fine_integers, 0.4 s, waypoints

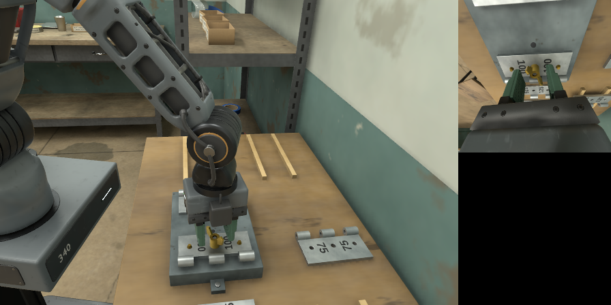R 451 -15 922, 0 0 -100, 93 37 0, 40. Base. Camera 506 -398 1319, -8 85 -52, 99 11 3
45127,-1510,92246,17677,25930,9,4017,0,0,0

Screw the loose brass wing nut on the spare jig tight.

45152,-1505,92236,17757,25868,2,17,7,0,-3
